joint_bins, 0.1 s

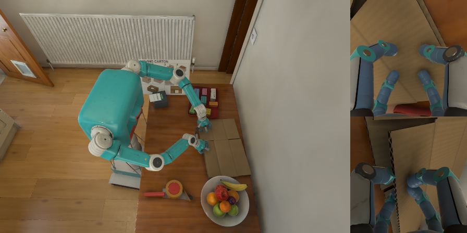R joints 56 9 -64 58 21 -52 100, 608 -5 785, 63 17 -76, 71 -54 46, 11, tips 0 -18 118, 7 0 113, 0 7 112, -15 0 118. L joints 65 33 -81 68 -114 52 -100, 585 157 779, 31 -13 -94, -86 -45 -22, 42, tips 0 27 123, 29 0 123, 0 -29 123, -28 0 123. Torso joints 466. Base. Camera 481 -663 2129, -9 55 -83, 98 18 1

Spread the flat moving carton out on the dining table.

128 128 128 128 128 128 128 43 128 132 126 124 128 125 128 124 126 133 128 126 128 128 128 128 128 128 128 107 128 128 128 128 128 128 128 128 128 128 128 128 128 128 128 128
